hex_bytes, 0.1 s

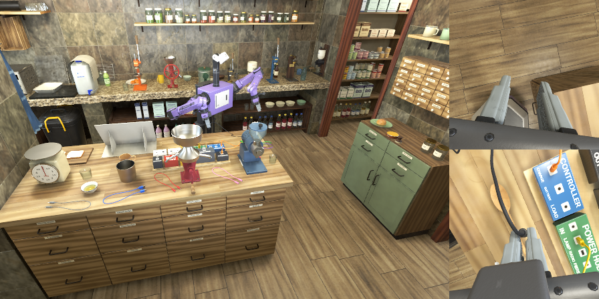R -115 931 1854, 25 97 -1, -1 -1 -100, 10. L 349 960 2280, 39 92 -6, -16 1 -99, 38. Base. Camera 1128, 1 53 85, 100 -1 0

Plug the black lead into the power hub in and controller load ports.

6D47F97DE7EE7C4839FFF79487D7B18068287F1983800800800
